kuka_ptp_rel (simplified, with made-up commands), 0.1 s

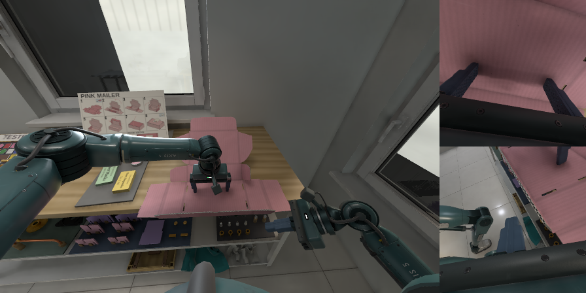R joints -18 41 7 130 -92 72 -54, 317 -174 764, 21 80 -56, 97 -26 0, 0. L joints 91 11 -104 87 -97 74 -105, 480 -9 756, 14 -1 -99, 4 100 0, 110. Torso joints 259. Base. Camera 116 -8 1205, 81 -7 -57, -9 -100 0

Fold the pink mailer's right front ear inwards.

R: PTP_REL {A1 3.44, A2 0.67, A3 -0.97, A4 -1.86, A5 0.93, A6 0.85, A7 0.78}
L: PTP_REL {A1 -0.03, A2 -0.03, A3 -0.01, A4 -0.09, A5 0.02, A6 -0.01, A7 -0.06}
L: GRIP(110.0)
